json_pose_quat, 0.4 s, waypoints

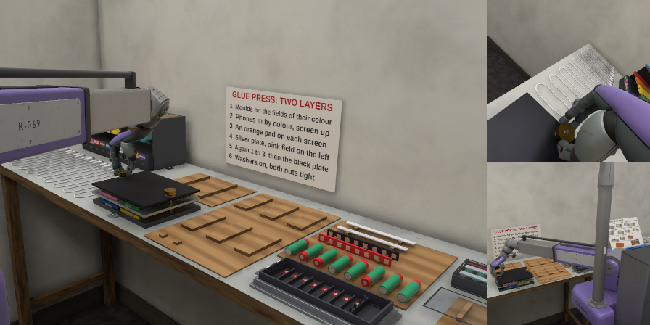R 656 489 876, 0 0 -100, -12 99 0, 20, tips 11 30 121, 25 64 122, 6 66 123, -9 30 73, -16 31 64. Base. Camera 0 -559 1237, 71 65 -27, 68 -74 2
{"arm": {"position": [0.656, 0.489, 0.876], "rotation": [0.002, 0.060, -0.998, 0.002], "gripper": 0.020, "thumb": [0.011, 0.030, 0.121], "index": [0.025, 0.064, 0.122], "middle": [0.006, 0.066, 0.123], "ring": [-0.009, 0.030, 0.073], "little": [-0.016, 0.031, 0.064]}, "base": [0.000, 0.000, 0.000]}

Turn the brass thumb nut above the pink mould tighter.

{"arm": {"position": [0.655, 0.490, 0.877], "rotation": [0.000, -0.332, -0.943, 0.002], "gripper": 0.004, "thumb": [0.021, 0.063, 0.105], "index": [0.021, 0.048, 0.117], "middle": [0.005, 0.048, 0.115], "ring": [-0.008, 0.028, 0.067], "little": [-0.016, 0.030, 0.059]}}
